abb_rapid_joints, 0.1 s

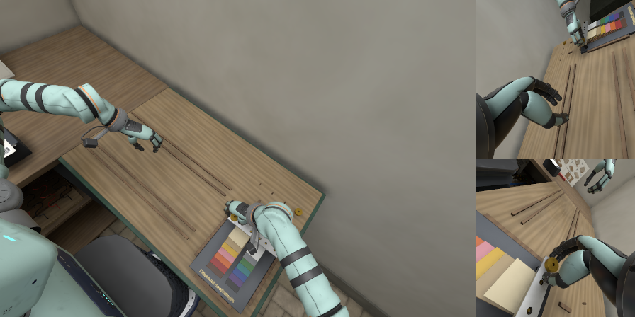R joints 72 68 -67 114 118 -59 -15, 436 -131 920, 0 -2 -100, 9 100 -1, 29, tips 12 19 104, 20 61 105, 5 60 105. L joints 52 84 -29 135 107 -75 41, 402 198 1021, 0 0 -100, -71 71 0, 25, tips 13 -21 104, 20 -58 105, 5 -58 105. Torso joints 228. Base. Camera 242 -193 1599, 47 24 -85, 61 -79 11
T_ROB_R: MoveAbsJ [71.8,68.5,-67.0,114.3,117.6,-59.4,-14.8], vmax, fine, tool0;
T_ROB_R: g_MoveTo 28.6;
T_ROB_R: Set_thumb [12.2,19.5,103.7];
T_ROB_R: Set_index [20.4,61.0,105.4];
T_ROB_R: Set_middle [5.5,60.3,104.8];
T_ROB_L: MoveAbsJ [51.7,84.2,-28.7,135.0,107.1,-74.9,41.4], vmax, fine, tool0;
T_ROB_L: g_MoveTo 24.8;
T_ROB_L: Set_thumb [12.6,-20.9,104.1];
T_ROB_L: Set_index [19.7,-58.4,105.2];
T_ROB_L: Set_middle [5.4,-58.3,105.3];
Set_torso [227.6];
Set_base [0.0,0.0,0.0];

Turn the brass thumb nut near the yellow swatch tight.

T_ROB_R: MoveAbsJ [73.1,61.2,-65.3,102.7,138.7,-79.5,-41.2], vmax, fine, tool0;
T_ROB_R: g_MoveTo 29.5;
T_ROB_R: Set_thumb [12.2,18.4,103.7];
T_ROB_R: Set_index [20.4,60.7,105.4];
T_ROB_R: Set_middle [5.5,60.0,104.9];
T_ROB_L: MoveAbsJ [51.6,84.3,-28.6,135.0,107.2,-74.9,41.4], vmax, fine, tool0;
T_ROB_L: g_MoveTo 24.9;
T_ROB_L: Set_thumb [12.5,-21.0,104.1];
